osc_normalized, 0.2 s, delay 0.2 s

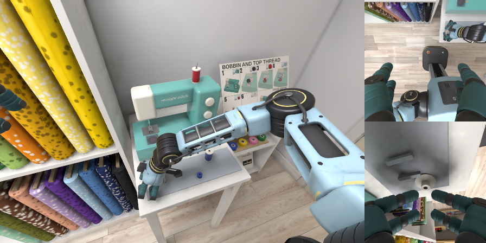R 415 22 26, 11 43 -90, -97 25 0, 18, tips 19 -17 109, 19 17 109, -19 17 109, -19 -17 109. L 302 174 467, 0 0 -100, 0 -100 0, 112, tips 19 66 131, 19 -66 131, -19 -66 131, -19 66 131. Base. Head -18 42. Camera 132 -26 561, 71 -23 -67, -31 -95 0

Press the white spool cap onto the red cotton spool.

[0.003, 0.001, -0.005, 0.000, 0.000, 0.000, 0.68, 0.000, 0.000, 0.000, 0.000, 0.000, 0.000, 0.000, 0.000, 0.000, 0.000, 0.000, 0.000, 0.000, 0.000, 0.000, 0.000, 0.000, 0.000, -1.00, 0.000, 0.000, 0.000, 0.000, 0.000, 0.000, 0.000, 0.000, 0.000, 0.000, 0.000, 0.000, 0.000, 0.000, 0.000, 0.000, 0.000]
